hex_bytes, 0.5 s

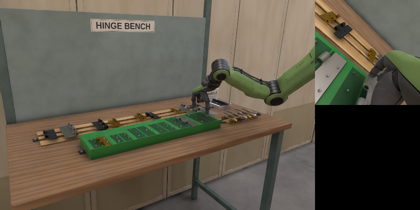R 204 345 1078, 11 99 8, -53 -1 85, 44, tips 17 7 125, 16 87 126, 6 45 63, -10 43 55. Base. Camera 431, 1 29 96, 100 -2 0

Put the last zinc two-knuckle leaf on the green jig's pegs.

800800800800800800B2F80080080080080080080080080080080080080D8007F5
